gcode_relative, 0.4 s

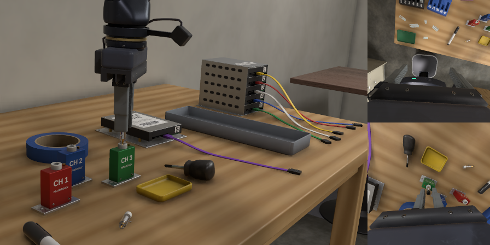R 615 -451 100, 0 0 -100, -35 94 0, 18. L 443 -45 357, 0 0 -100, 0 -100 0, 110. Camera 191 182 308, 43 -86 -26, -89 -46 6

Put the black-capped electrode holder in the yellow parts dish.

T1 G91 G1 X0.3 Y0.0 Z-0.1 A-0.1 B-0.1 C-47.9 S17.7
